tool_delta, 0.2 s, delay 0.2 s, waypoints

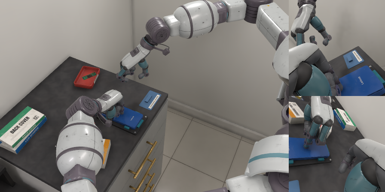R -45 926 960, 0 100 -1, -94 0 -34, 27, tips 24 25 133, 25 91 135, 9 54 92. L -98 974 814, 23 94 24, -42 31 -85, 0, tips 30 -55 100, 26 -60 154, 8 -54 93. Base. Camera 1911, 0 73 68, 100 0 0

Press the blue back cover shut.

R499500501500500500499t500501501i500500501m500500500 L499506516496500500500t500500500i500501500m501500500 B500500499
